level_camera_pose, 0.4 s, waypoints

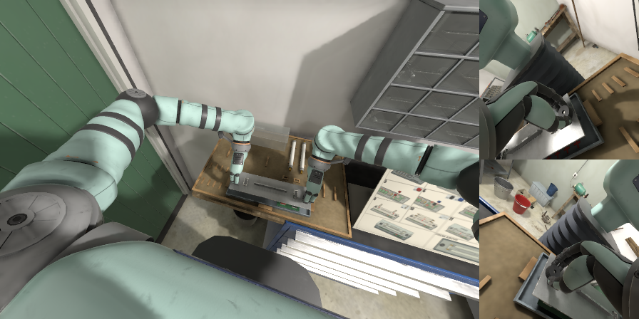R 234 517 239, 0 100 -1, -42 0 -91, 17, tips 11 24 104, 20 54 105, 6 53 105. L -14 516 311, 0 100 0, 11 0 99, 17, tips 12 -25 105, 20 -54 106, 5 -54 105. Base. Head 18 52. Camera 1561, 0 79 61, 100 0 0
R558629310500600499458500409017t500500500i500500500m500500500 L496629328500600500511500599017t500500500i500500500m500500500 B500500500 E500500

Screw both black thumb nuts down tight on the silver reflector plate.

R559629309500600500407500462001t504515496i499492498m499493498 L496629328500600500579500561002t502482495i498510497m500507497
